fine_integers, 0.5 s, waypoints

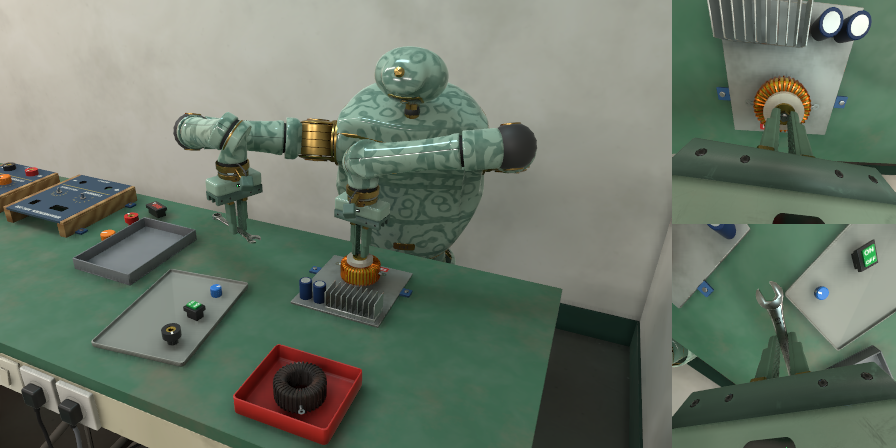R 499 -354 131, 0 0 -100, 77 -63 0, 13. L 474 -85 85, 0 -1 -100, -40 -92 1, 12. Base. Camera 1545 43 694, -88 -15 -45, -17 99 0
49929,-35376,13091,28381,13440,-12,1329,47367,-8528,8458,30604,-6432,-21,1230,0,0,0

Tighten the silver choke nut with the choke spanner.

49869,-35189,13151,28375,13438,-15,4,47286,-8359,8635,30590,-6476,-36,2731,2,-3,0
